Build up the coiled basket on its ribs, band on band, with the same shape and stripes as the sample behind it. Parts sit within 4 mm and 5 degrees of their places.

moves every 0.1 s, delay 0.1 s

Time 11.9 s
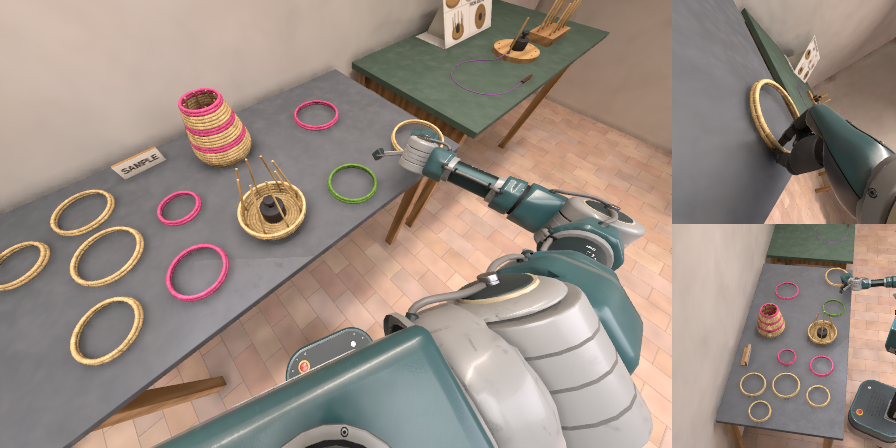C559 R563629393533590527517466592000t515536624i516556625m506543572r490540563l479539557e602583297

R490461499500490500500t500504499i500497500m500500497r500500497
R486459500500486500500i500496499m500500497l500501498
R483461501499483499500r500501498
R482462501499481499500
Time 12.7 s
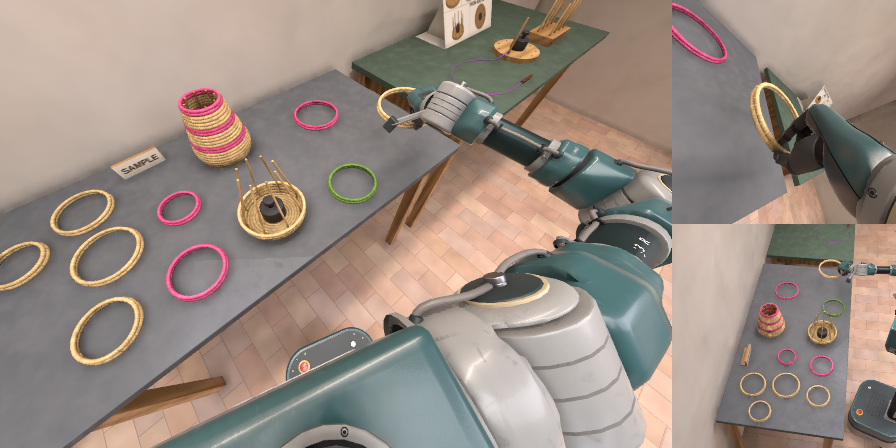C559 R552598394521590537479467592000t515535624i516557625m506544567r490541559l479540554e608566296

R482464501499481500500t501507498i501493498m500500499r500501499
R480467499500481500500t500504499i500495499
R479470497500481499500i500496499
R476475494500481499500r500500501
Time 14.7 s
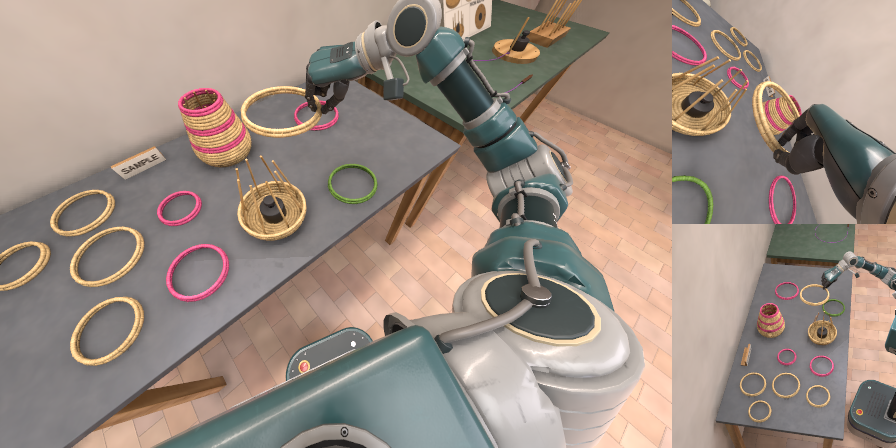C559 R487573367471592527404471495000t515536624i516558625m506545566r490542559l478540554e582577320

R476504474500482500500
R484507468499484500500
R493510465499485500500
R499510469499489500500
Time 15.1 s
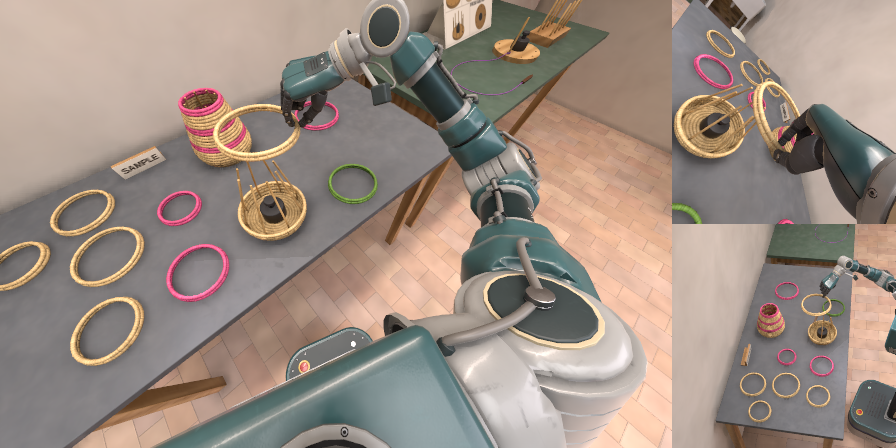C559 R477575356466592518409472470000t515536624i516558625m506545566r490542559l478540554e575580324

R501508477499492500500t500506498i501494498
R501504487t500504499i501495499m500500499r500500499l501501499
R500501495
Rl501500500
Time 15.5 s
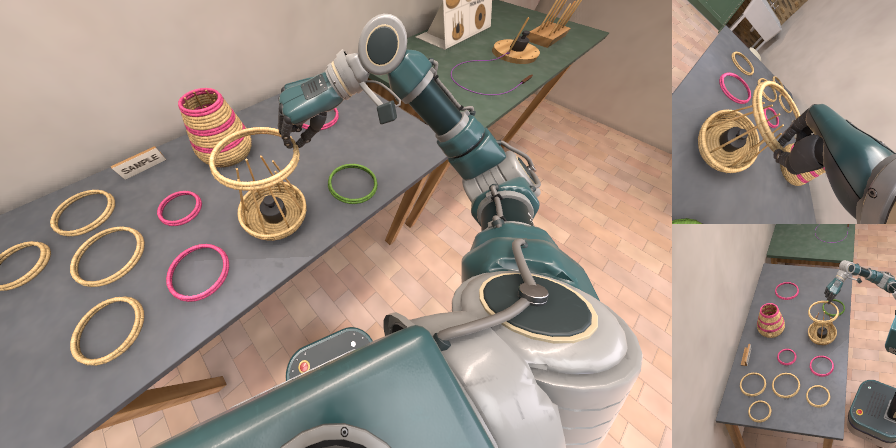C559 R477578346464592513413472459000t515536624i516557625m506545566r490542559l478540554e576582322

Rm500500501r500500501
R499500499501499500500
R497503498502497500500
R494509497502495501500
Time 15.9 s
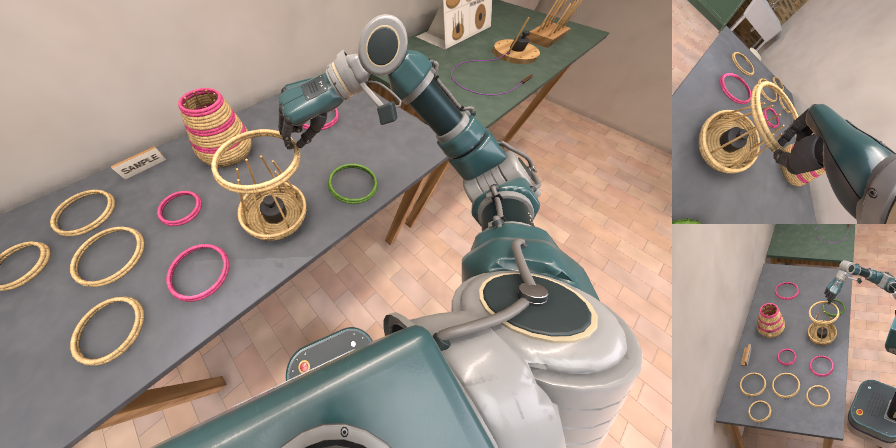C559 R477578346464592513413472459000t515536624i516557626m506545566r490542559l479541553e576582322

R494521497502495501500e502508496
R495532497502497501500
R498540498
R500544498500499500500
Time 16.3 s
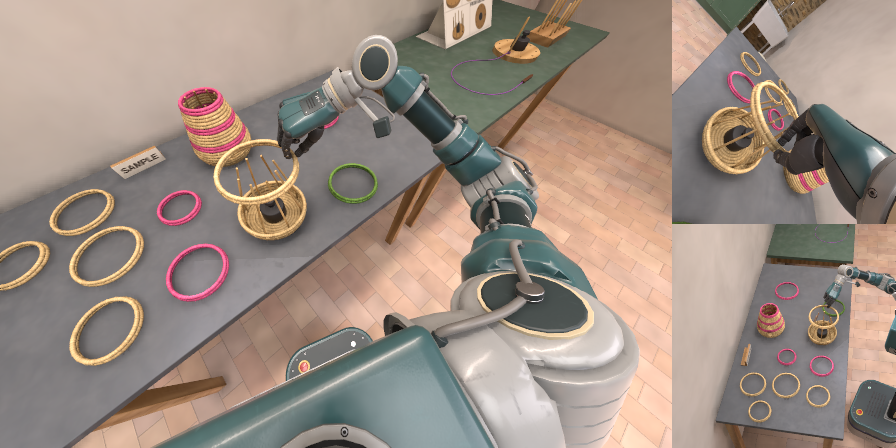C559 R475586346462591514416472453000t515536624i516557626m506545567r490542559l479540554e577585320

R500546498
R500544499
R500536499
R500527498
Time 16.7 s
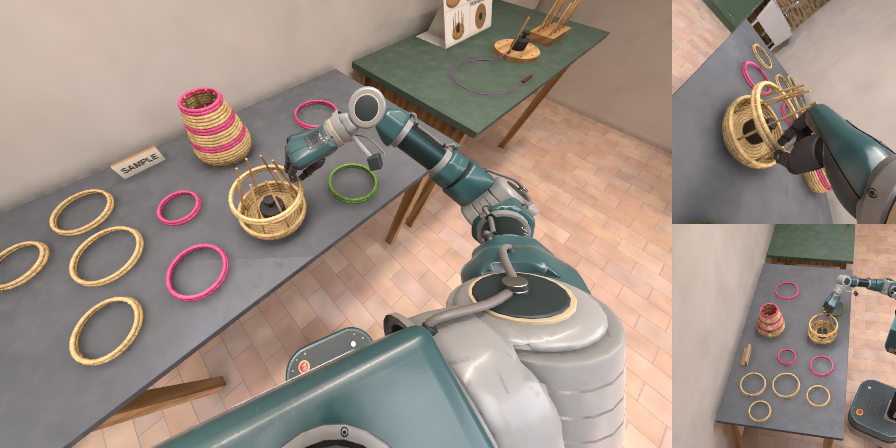C559 R475605346462591513417472452000t515536624i516557626m506545567r490542559l479540554e579593314

R499519498501500500500
R499513499i500497499
R499507499t500501500i500499500
R500503499t500499500i500501500
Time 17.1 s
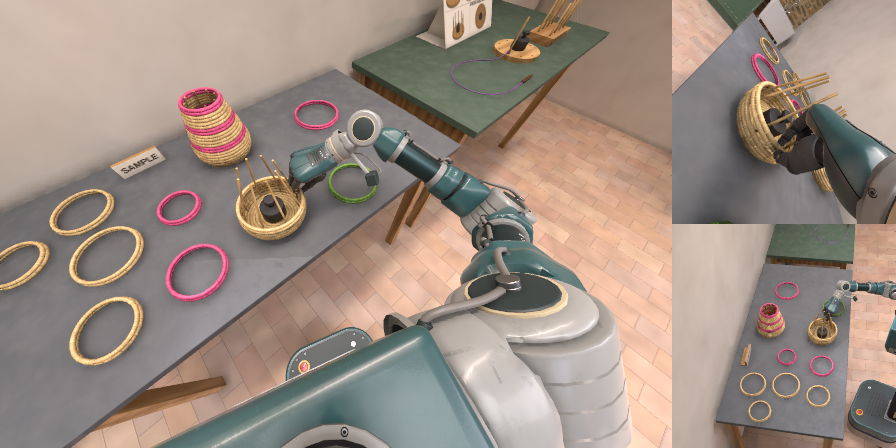C559 R475614346462591514417472452000t515536624i516557626m506545567r490542559l479540554e579596312

R501501499t500498500i500501500
Rt500498500i500502500
Rt500497500i500502500
R500499499t500495500i499506499m500500501r500500501l500500501
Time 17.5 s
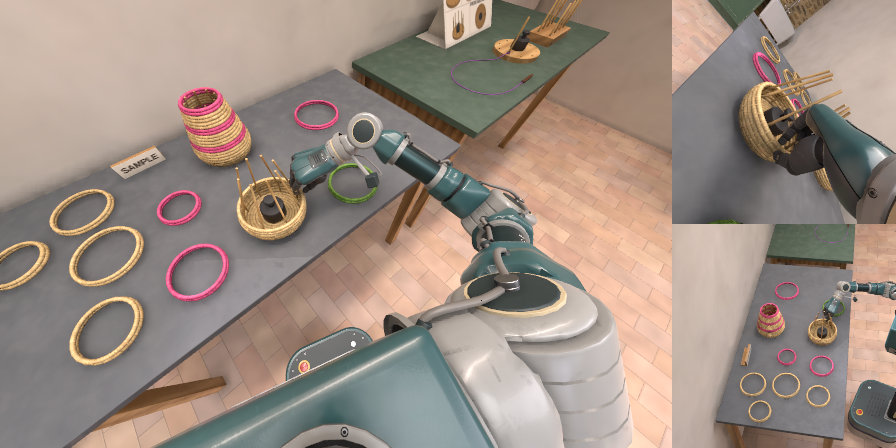C559 R475616346462591514417472452003t515534624i516559626m506545567r490542559l479540554e580596311

Rt500497500i499504499m500499503r500499503l500499502
Rm500499505r500498503l500498503
R500498499m500499505r500498503l500498503
R501492499t501499500r500499503
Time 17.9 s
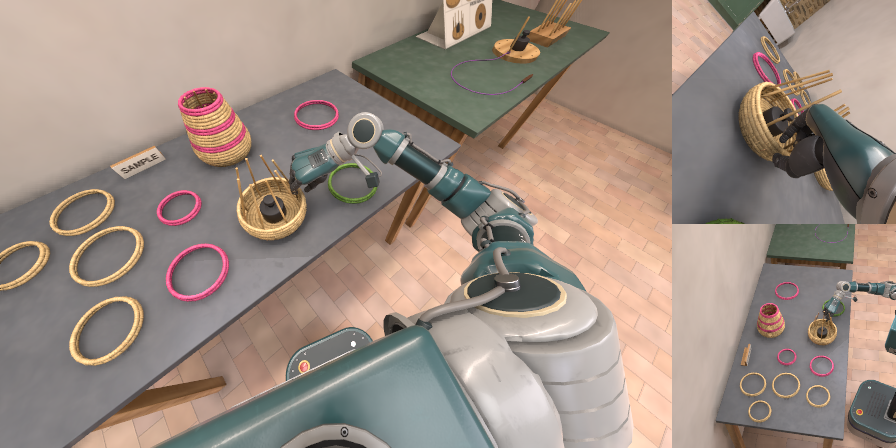C559 R475616346462591514417472452009t514530624i515564625m507544570r490541562l479539556e580596311

R503485501m500500502l501500502
R513481505m500500502r500500502
R522479511500501500500
R524479522500505500500r500501501l500501501
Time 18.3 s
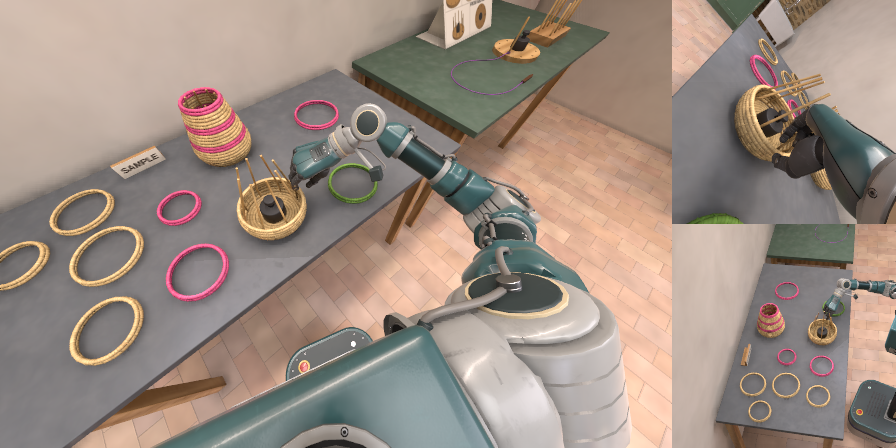C559 R478610347462591514417472452009t515530624i515564625m507543573r490539565l479538558e581594312

R519480532500511500500t500497500i500503500
R511484539500515501500t500495500i500505500
R505488542501518501500
R503491543501519501500
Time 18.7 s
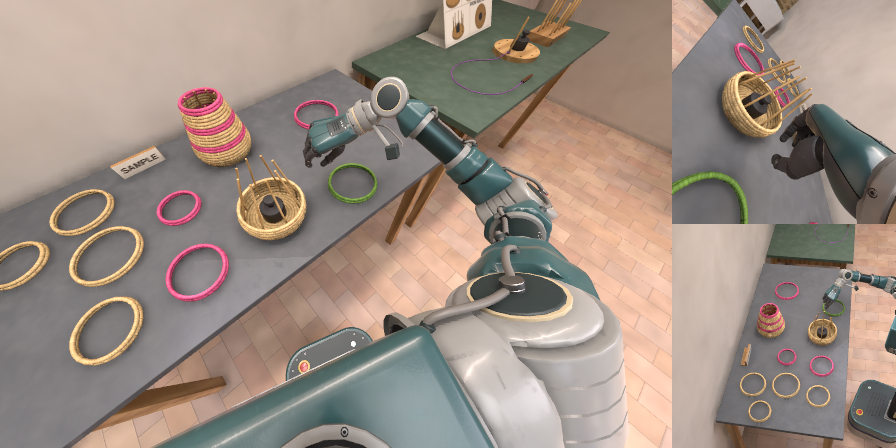C559 R486602360463591519411471464013t515527624i515567625m507543574r490540566l479539559e584589313

R503492543501519501500e494493508
R503494544501519501500
R502495545501520501500
R502497545501520501500
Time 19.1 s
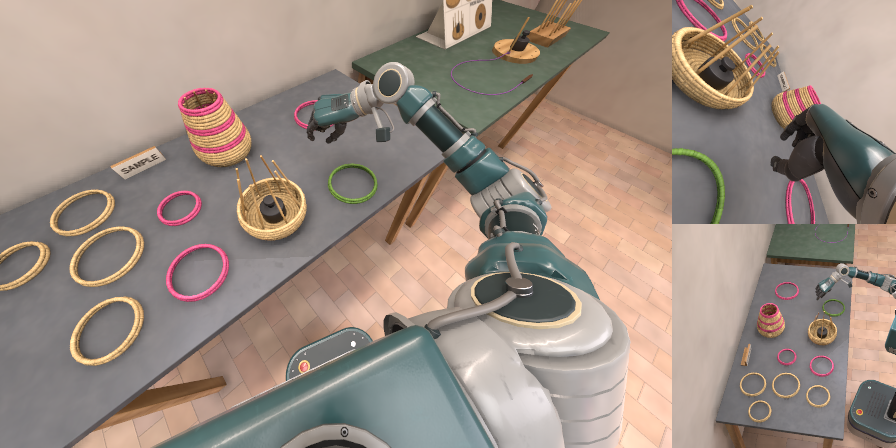C559 R488600380469591528405470490017t515525624i515569625m507543574r490540566l479539559e581587316

R502499545502519501500
R502500544502519500500
R502499545501520500500
R502499545501520501500
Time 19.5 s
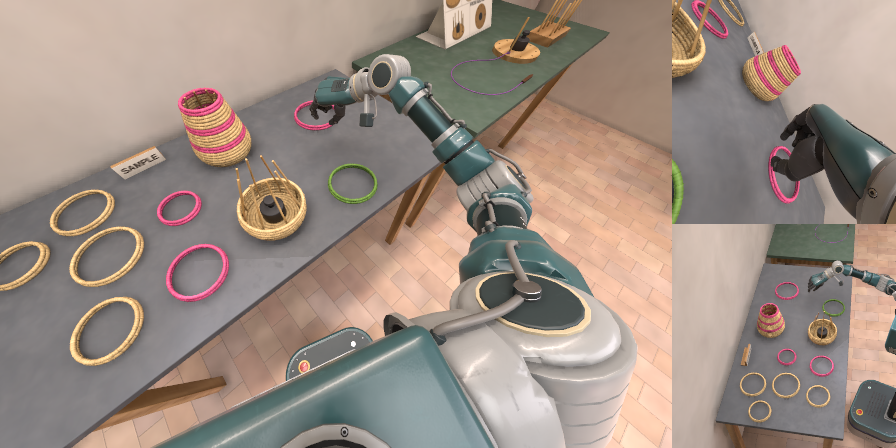C559 R489599400477590536406469517017t515525624i515569625m507543574r490540566l479539559e574586321

R502500544502519501500
R502502543502519501500
R501504541502519501500
R500509535501519500500
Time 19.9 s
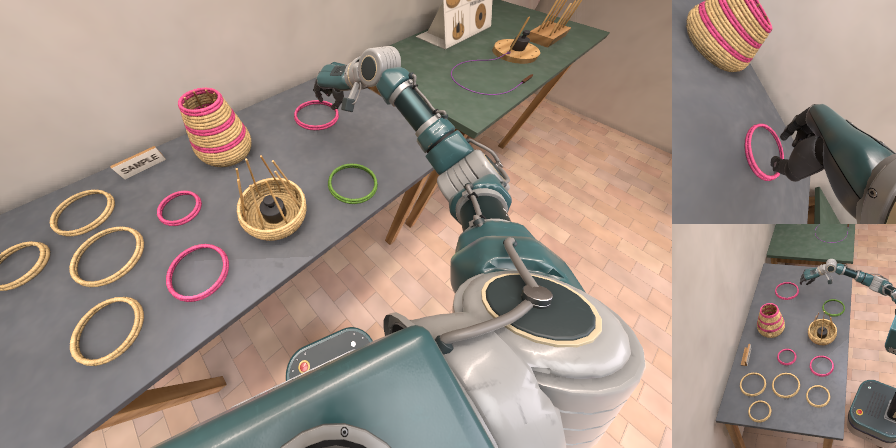C559 R490599420486590542415468542017t515525624i515569625m507543574r490540566l479539559e564585326

R500514529501518500500
R500524519502517500500
R499532509502515500500
R499532502501512500500
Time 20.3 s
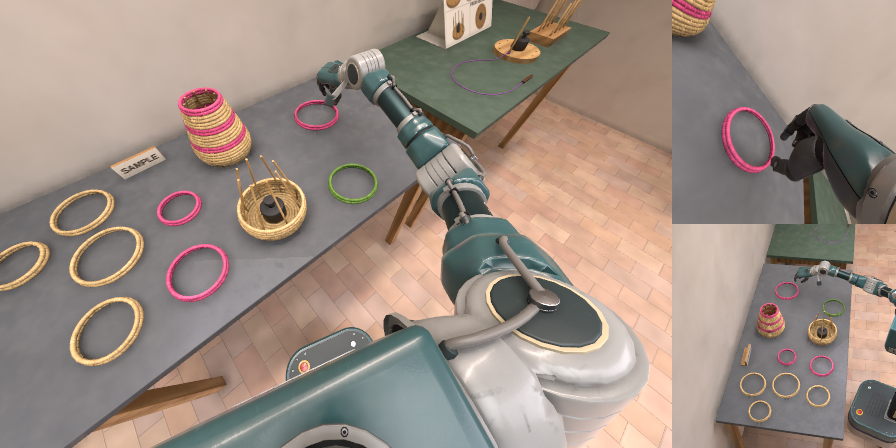C559 R491606433497590544429467562017t515525624i515569625m507543574r490540566l479539559e555585329

R498524499501508500500
R499513498501504500500
R499505498
hold
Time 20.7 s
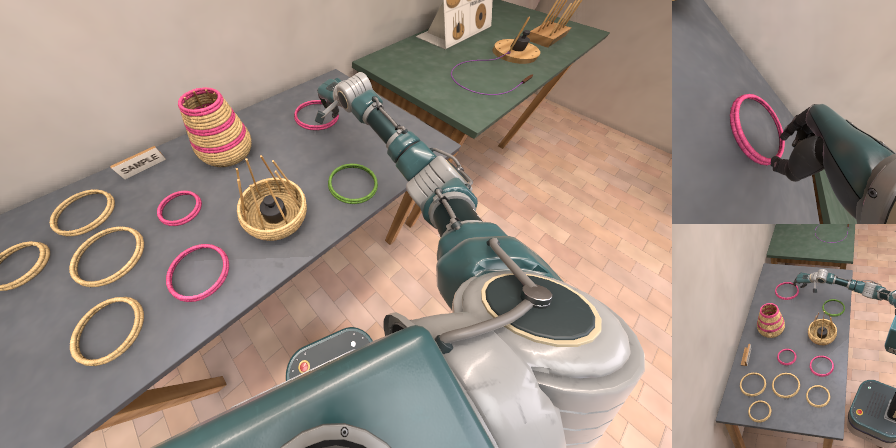C559 R491617434502589545438466571017t515525624i515569625m507543574r490540566l479539559e552590327

hold
R499504499
R499510500500501500500
R498516500
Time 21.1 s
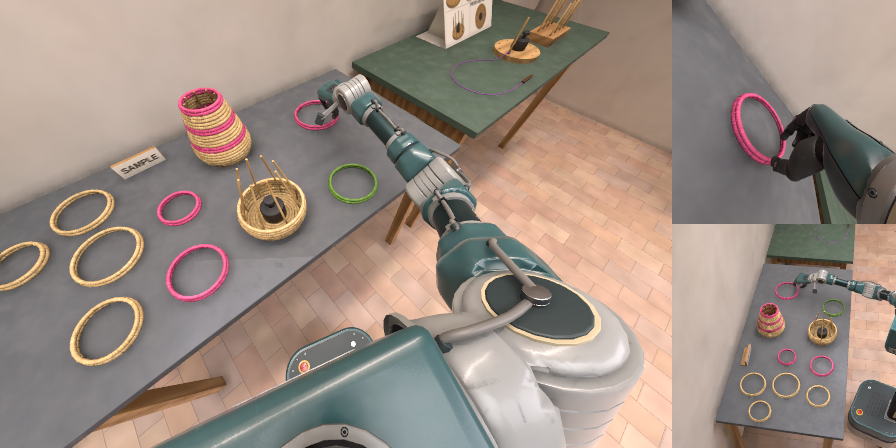C559 R491618434502589545438466571017t515525624i515569625m507543574r490540566l479539559e551591327

R498518500t500503500i500498500
R498517500
R499514499t500507499i500494499m500500498r500500498l500500499
R500509497t500504500i500496500m499500500r500500501l500500501
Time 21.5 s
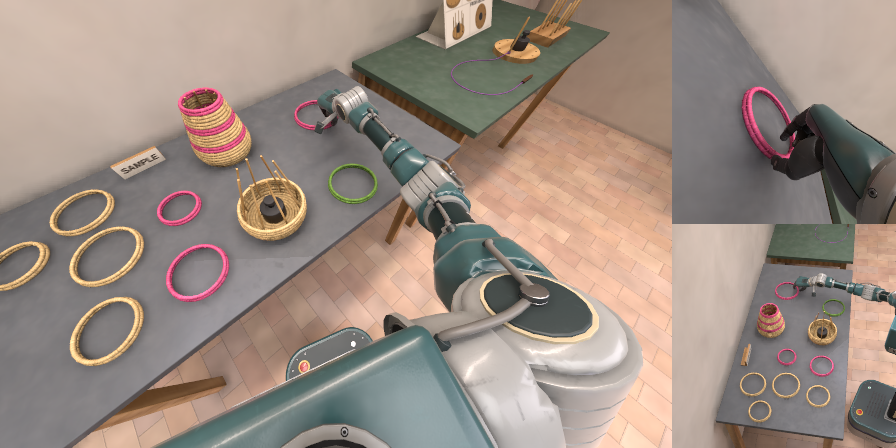C559 R490626435502589545439466571013t515527624i515568625m507543574r490540566l479539559e549593326

R501506496t500504500i500496500r500500501l500500501
R502502496i500497501m500500501l500500501
R502501497t500503500i500496500
R501501498t499503500i500495500
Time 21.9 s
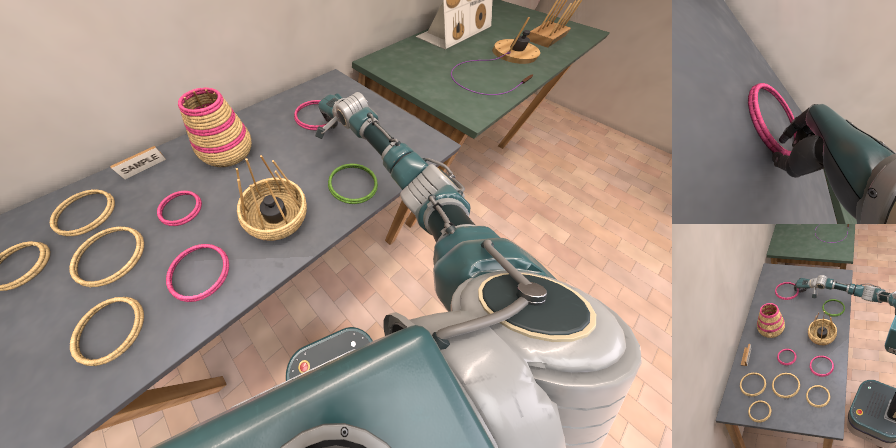C559 R491628434502589545439466571006t515532624i515563626m506543574r490540566l479539560e549594325

Rt500503500i501494500
Rt500503500
Rt500501501i500499500
Rt501503499i501495498r500500499l500500499
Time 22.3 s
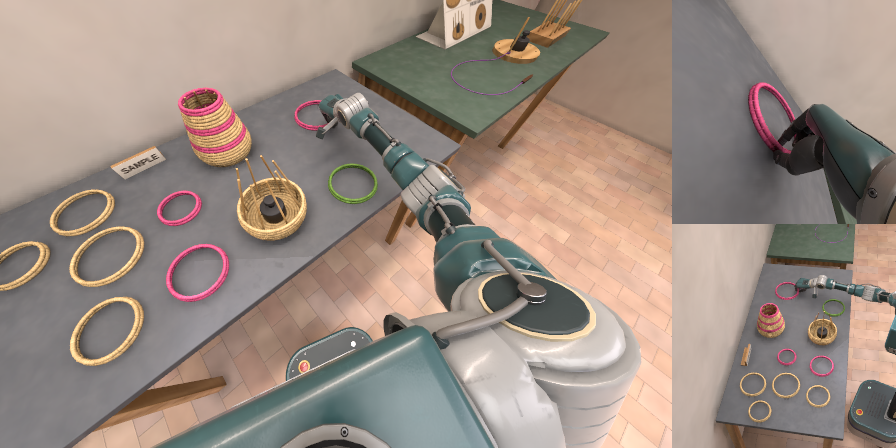C559 R491628434503589545439466571001t515535624i516559626m506543574r490540566l479539560e550594325

Rt501507498i501491497m500500497r500500497l500500497
R499498498t502510496i502488495l501500497
R499491498t501508497i501491497m500500497r500500497
R500481498t501504499i500496499m500500497r500500497l501501498
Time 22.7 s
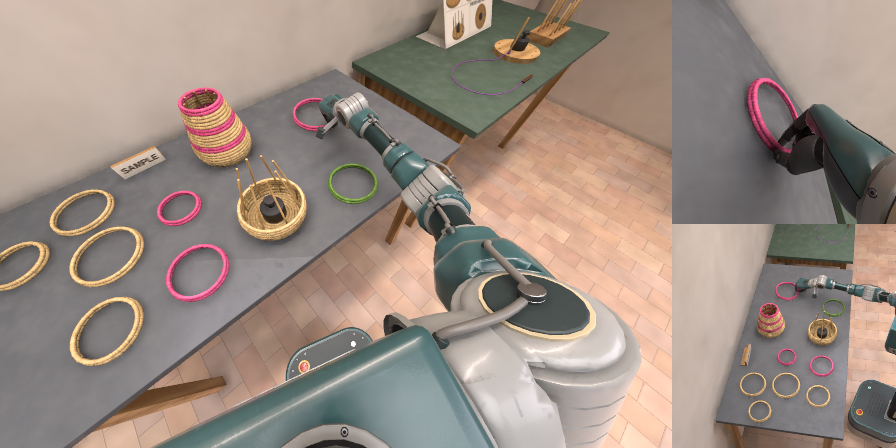C559 R491628434503590545439466571000t515536624i516556625m507543571r490540564l479539557e550594325

R499468495501497500500t501504499i500499500m500500497l500500498e511488505
R498459489500493500500m500500497r500500497l500500498
R497454483500489499500i501496499m500500497r500501498l500501498
R496452479499485499500t501506498i501495498
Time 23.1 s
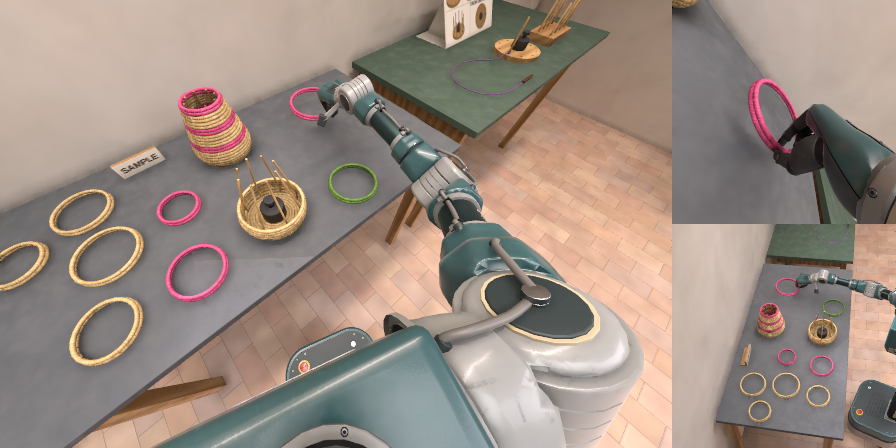C559 R491614431500589545434466567000t515535624i516557625m507544568r490540560l479540555e554590326

R495451477499484499500t501507498i501494498m500501498r499501498l500501498
R495450477499484500500t501508498i501493498m500501498
R495451476499483500500t501509497i501492497m500501497r500501498l500501498
R495452474499482499500i501491497r500501498
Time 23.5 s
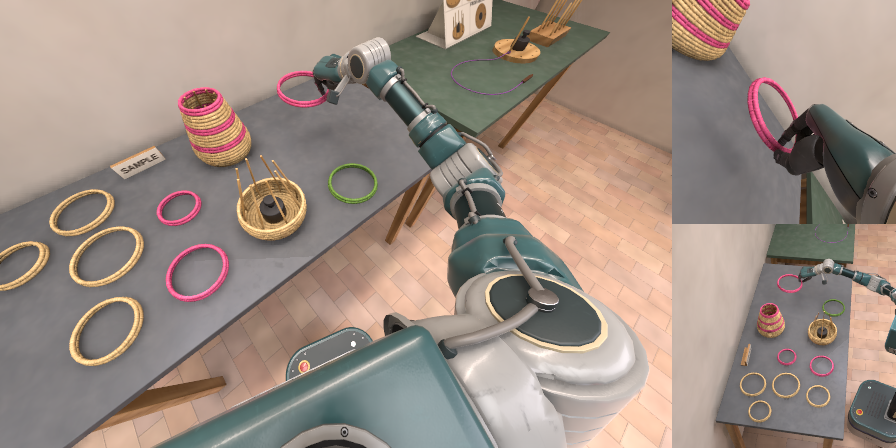C559 R489594422491589544420467550000t515536624i516557625m507545565r490541558l478541553e562583328

R494457470500482499500t502509497
R492461465500482499500t502510497i502491497m500500499r500501499l500500499
R491469460499482499500
R490475456499481499500
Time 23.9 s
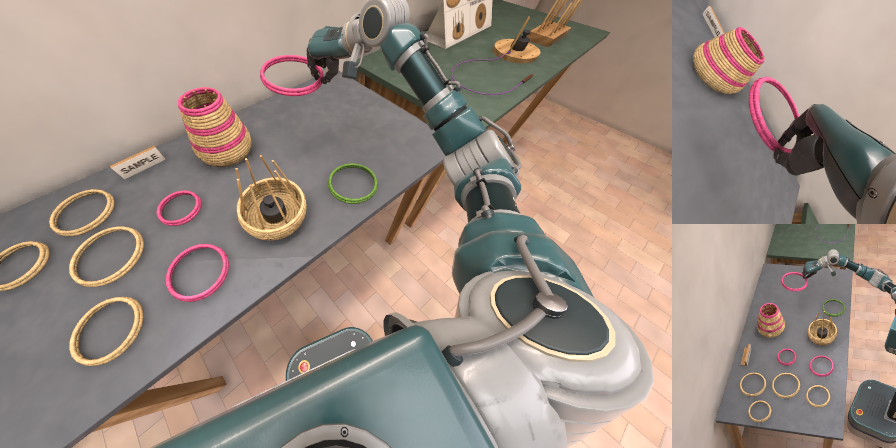C559 R486577408482589541409469528000t515536624i517556625m507545563r490543557l478542551e566577329

R490485452499481499500
R489491449499482500500
R488496447498483499500
R488498447499483499500
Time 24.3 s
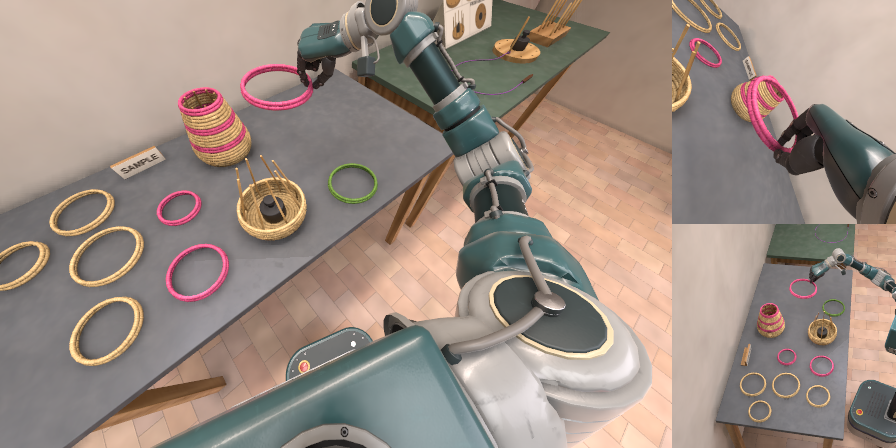C559 R482571388473590534405470503000t515536624i517556625m507545563r490543556l478542551e570576327

R488500447499483499500
R488501448499484499500e507503495
R489501448499484499500
R489501449499483500500
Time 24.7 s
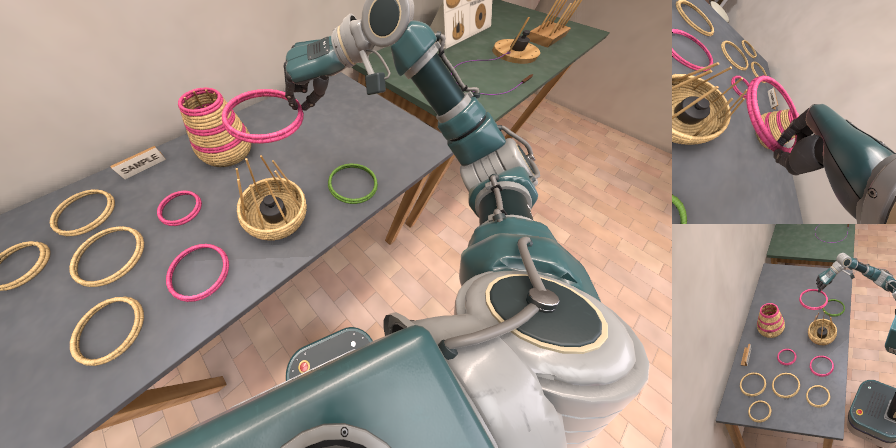C559 R478571366468591527406472480000t515536624i517556625m507545563r490543556l478542551e574578325

R488503451498484500500
R489506456498486499500
R493511471499490499500
R497515487
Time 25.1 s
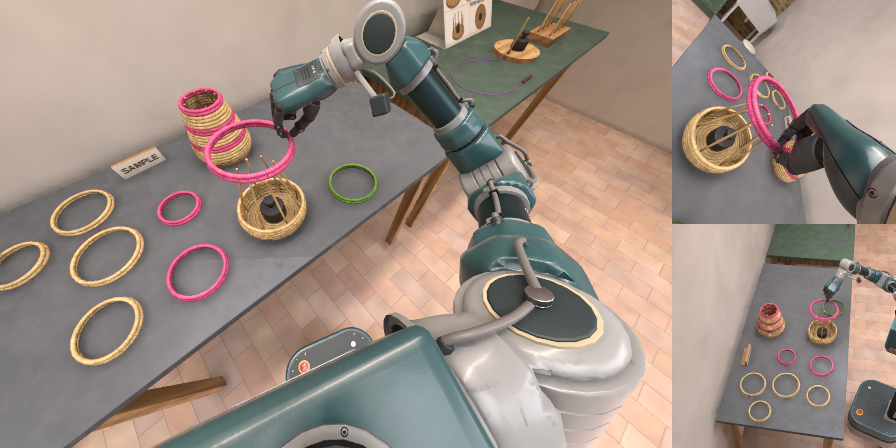C559 R474573347463591518412473461000t515536624i517556625m507545563r490543556l478542551e574580324

R499511496t502508498i500492498r499500499
R499503498500499500500t502505499i499496499r499500500
Rt502504499m500500502r500500501l501500501
Ri500496499r500499502l501499502
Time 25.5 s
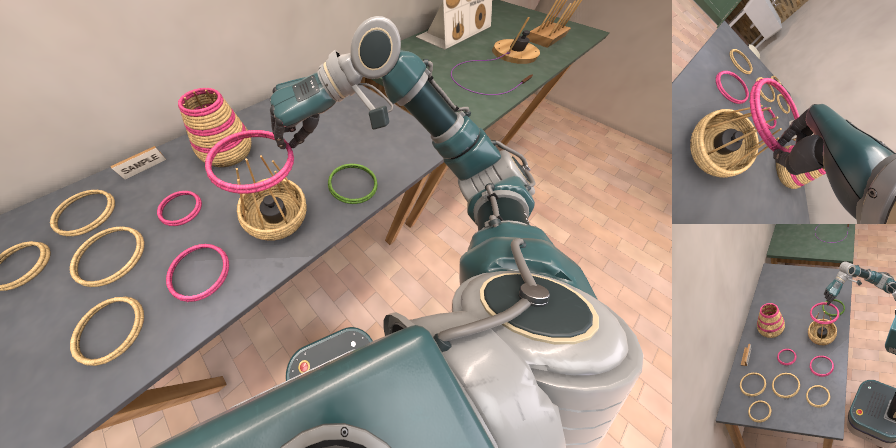C559 R474577345463591517413473458000t516536624i516557626m507545563r490543556l478542551e574583323

R499501499m500499503r500499502
R499509500501500499500r500499502l500499502
R498519501502500498500
R498532500
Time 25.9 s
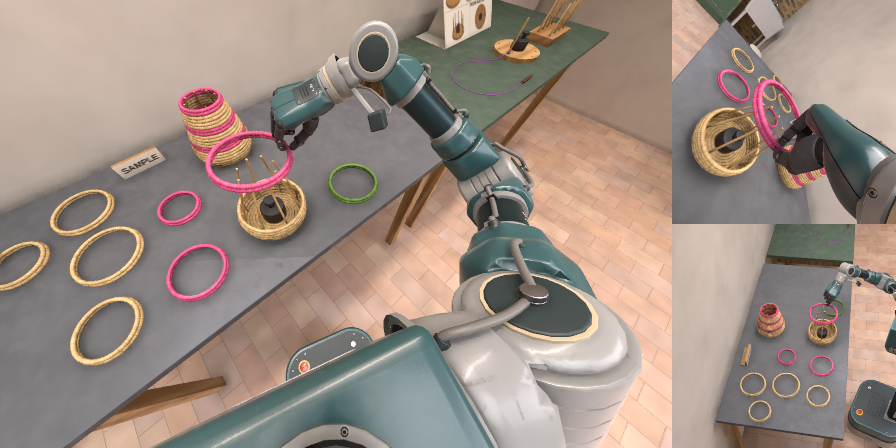C559 R473580345464592518413474458000t516536624i516557626m507544566r490542559l478540553e574583323

R499542499501500499500
R500547499
R500547498501500500500
R500540498
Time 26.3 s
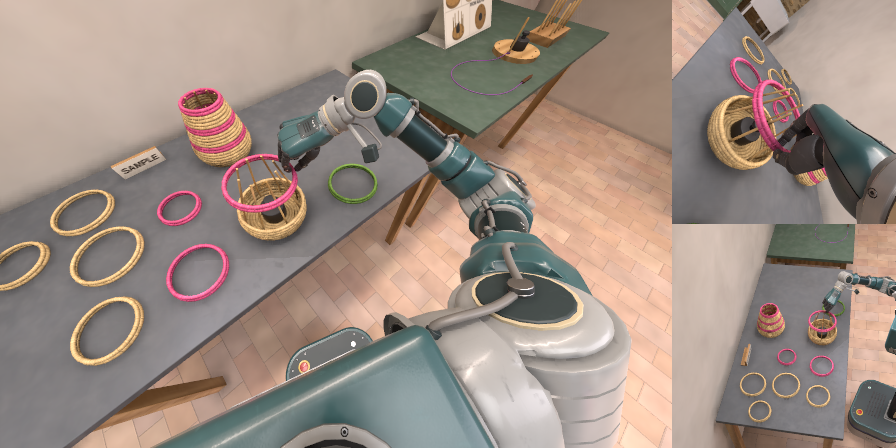C559 R473598346465592519413475458000t516536624i516557626m507544566r490542559l478540554e577589318

R500531498
R499521499t500504499i501495498m500500501
R499515499t500503499i501496499
R499508499t500501500i500499500m499500500
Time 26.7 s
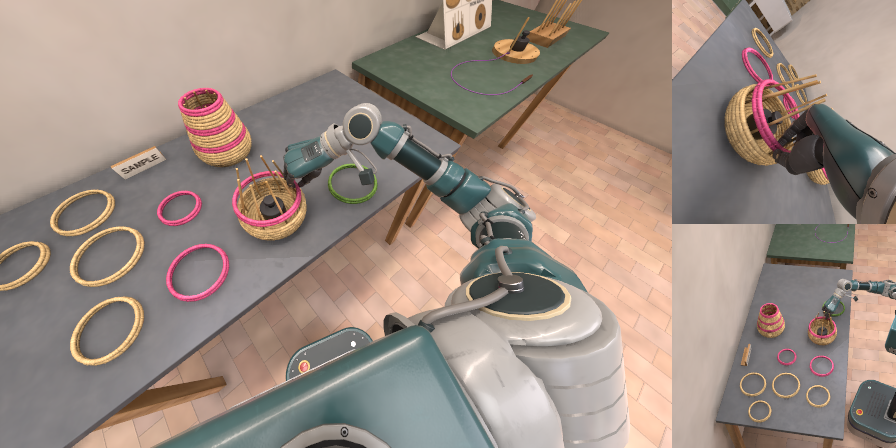C559 R473610346465592519413475458000t516536624i516557626m507544567r490542559l478540554e579595313

R500504499t501500500i499501500m500500499
Rt501499500i500501500
R501499499t501498500i500502500
Rt500497500i500503500
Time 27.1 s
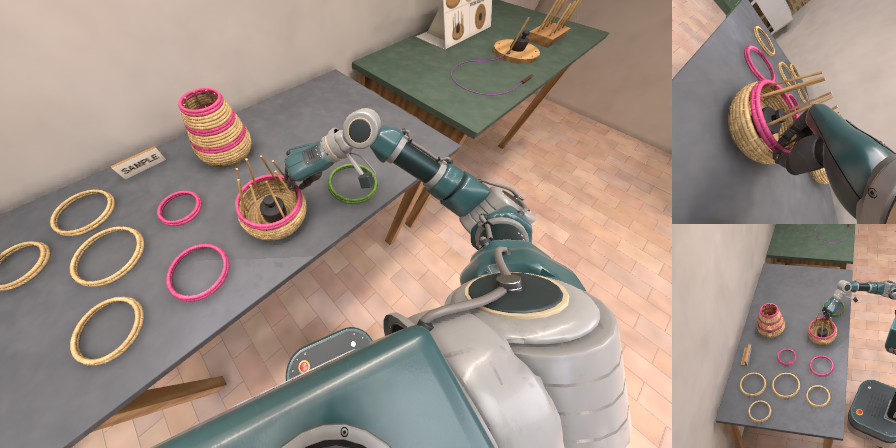C559 R473612346465592519413475458002t516535624i516559626m507544566r490542559l478540554e579596312

R500499499t500495500i499506500m500500501r500500501l500500501
Rt499496500i499505499m500501503r500499503l501499502
Rt499498500m500501504r500498503l501499504
R500498499i500501500m499501504r500498503l501499504
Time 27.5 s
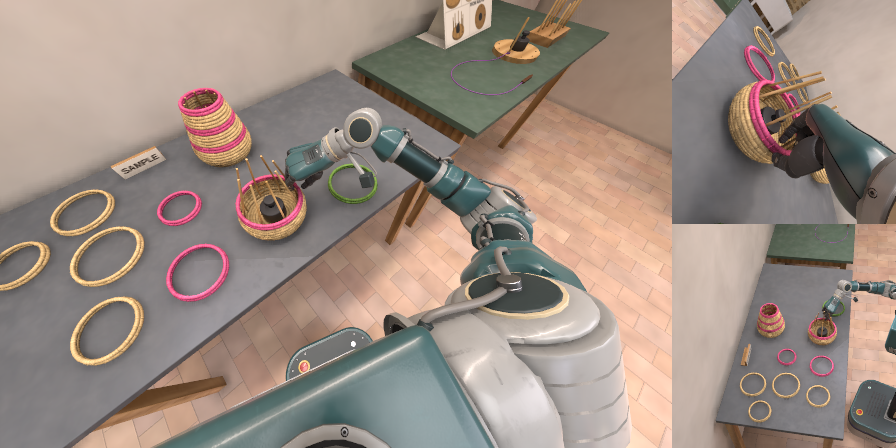C559 R474612346465592519413475458009t516530624i515564625m507544568r490541561l478540555e579595312

R501492499r500499503l500500503
R504485501m500500502l500500502
R513480506m500500502
R522476509r500501501
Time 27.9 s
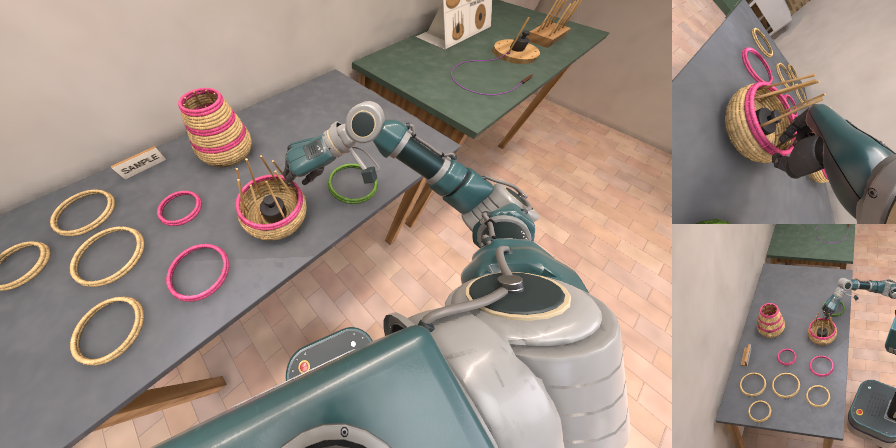C559 R475607347465592520413475458010t515530624i515565626m506545571r490539565l479539559e580594313

R519467503500502500500r500501501
R509457493500504501500t500497500i500502499m500499501
R496452483499505501500t500494500i500505499r500500501e503481509
R487452476499506501500t500495500m500499501
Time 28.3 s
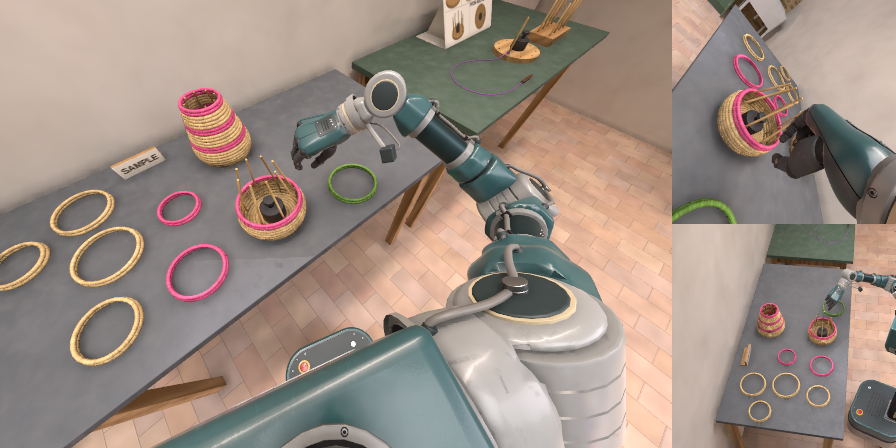C559 R481592347465591521411475461011t515529624i516565625m506544573r490540566l479539559e584588314

R477456473500506501500
R469462471500506501500m500500501
R460470472499507501500
R454479472499507502500
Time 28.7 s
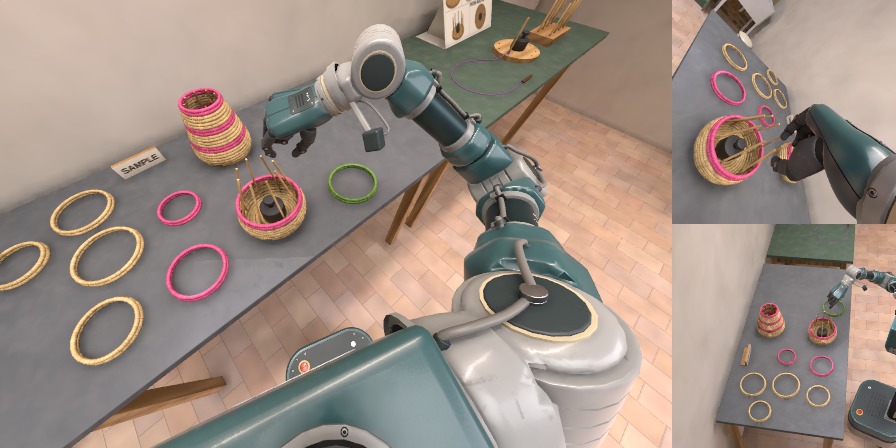C559 R471575336466591523408474470017t515525624i515569625m506544574r490540566l479539559e578581321

R450488473500506502500
R449495474500506501500
R448499476499506501500
R447499476500506502500
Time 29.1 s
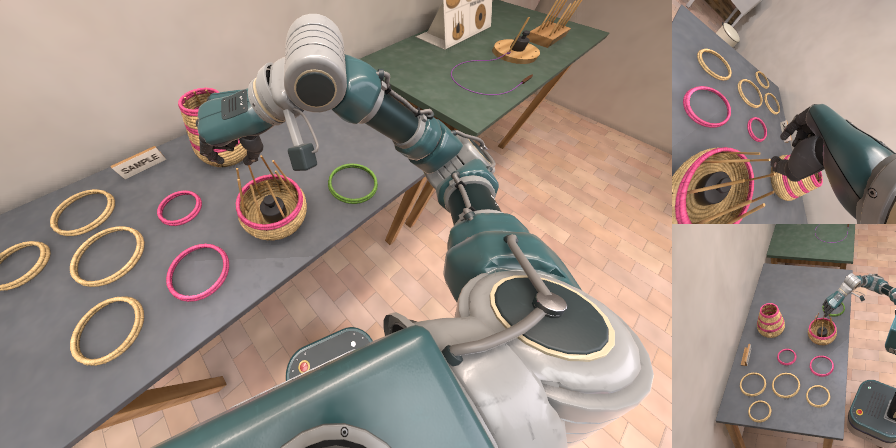C559 R451570325467591525406472479017t515525624i515569625m506544574r490540566l479539559e558580331

R447499476500506502500
R447500476500506502500
R448501477500506502500
R448501477500505502500
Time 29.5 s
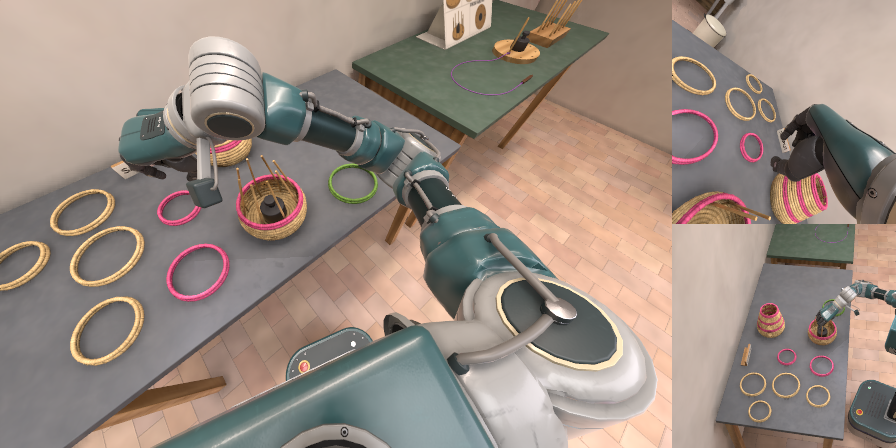C559 R429570315468591527405470487017t515525624i515569625m506544574r490540566l479539559e533579333

R448505478500505501500
R449511480500506501500
R453519483500506501500
R457526486500506502500
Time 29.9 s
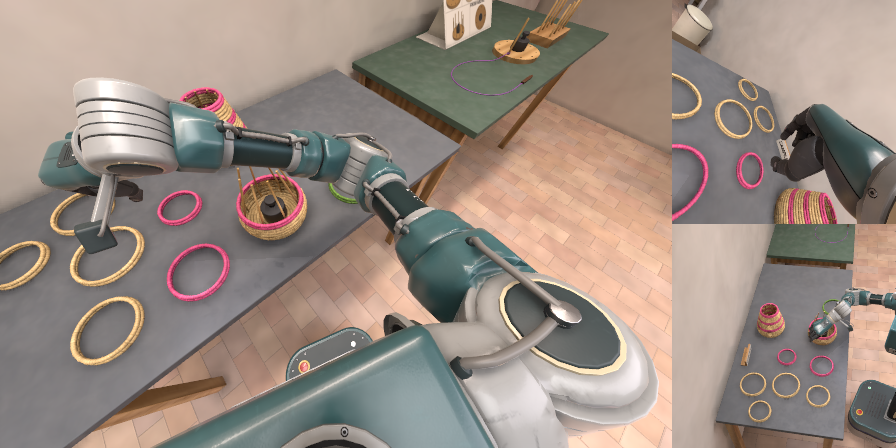C559 R407573306469590530405469495017t515525624i515569625m506544574r490540566l479539559e511578329

R462532490500505502500e477506487
R467536494500505501500e486493496
R472539498500505501500e491485501
R476540499500504501500e493484502
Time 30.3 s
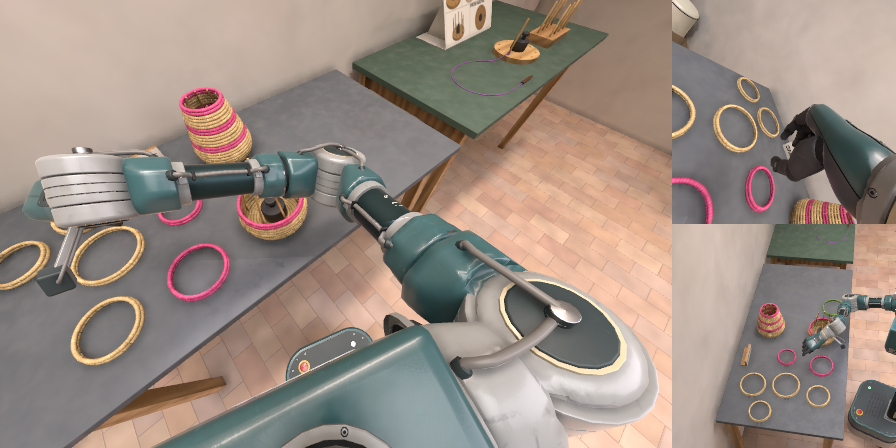C559 R392587302471590532405468503017t515525624i515569625m506544574r490540566l479539559e500578324

R478541500500504501500e489484499
R478541501499504501500e487492495
R478541501499504501500e485509488
R479539500500503501500
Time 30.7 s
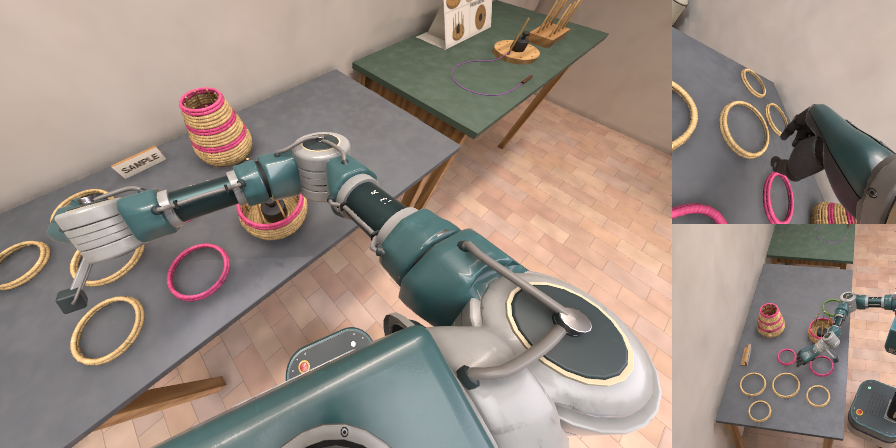C559 R381604302472590533406467509017t515525624i515569625m506544574r490540566l479539559e494572323

R483532499500503501500
R488523499e493520486
R494513499500501501500e497512492
Re499505497
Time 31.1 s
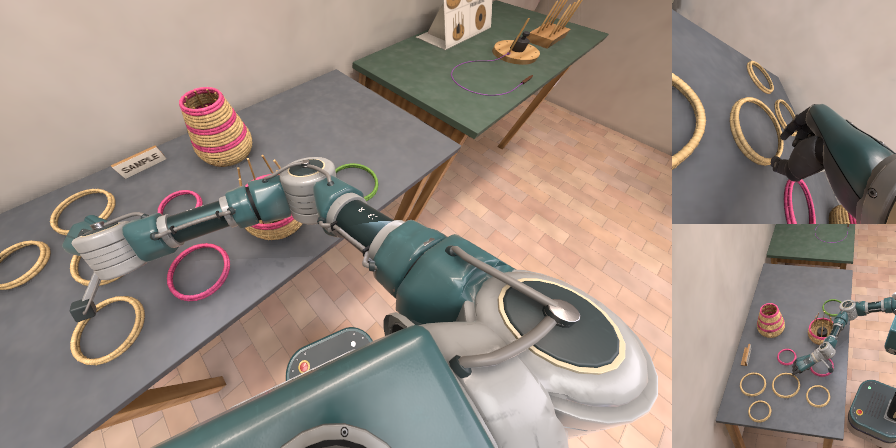C559 R375616302472590534407466513017t515525624i515569625m506544574r490540566l479539559e489580317

hold
hold
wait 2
R502500500
hold
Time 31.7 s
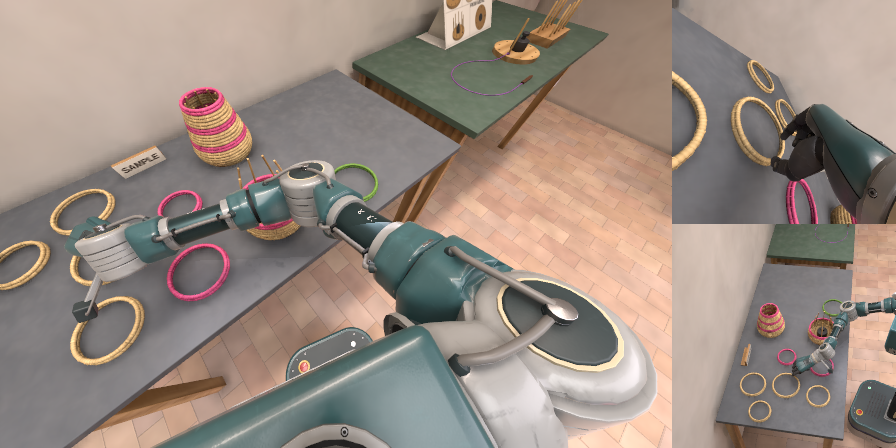C559 R374617302472590534407466513017t515525624i515569625m506544574r490540566l479539559e489581316

hold
hold
R501504499
R500510498
